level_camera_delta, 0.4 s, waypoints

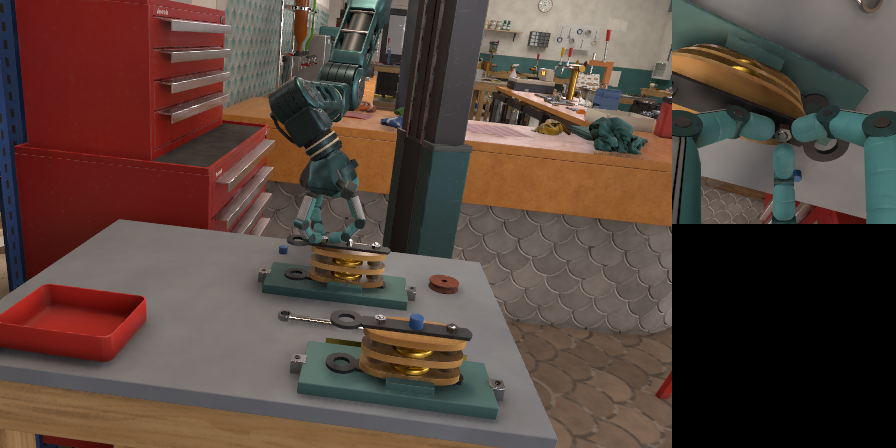R 10 338 881, -1 100 0, -98 -1 18, 18, tips 0 -18 136, 14 8 136, -15 9 136. Base. Camera 1277, 3 33 94, 100 -10 0

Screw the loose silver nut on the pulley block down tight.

R501499500500418499501t500500501i501501501m500500500 B500500500
